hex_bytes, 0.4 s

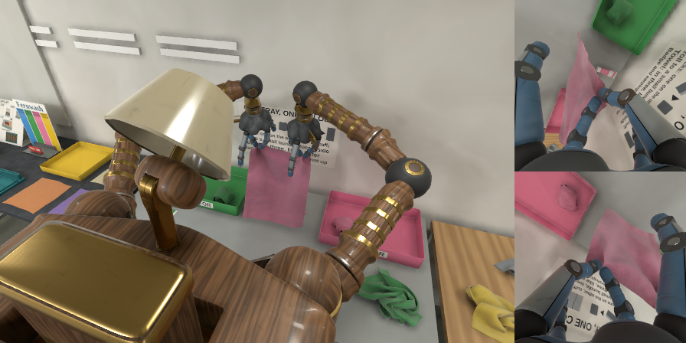R 180 657 1008, 9 97 22, -86 -4 50, 1, tips 0 -10 180, 115 0 177, 1 11 180, -116 0 177. L 0 656 1073, 8 97 23, -80 -7 60, 2, tips 0 10 180, 116 0 177, -1 -11 180, -116 0 177. Base. Camera 1908, 0 60 80, 100 1 0

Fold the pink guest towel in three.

6E18438C57F77EE7FEFFF8008008008008008008008008008008008006EB8608C6800800800FFF800800800800800800800800800800800800800800800
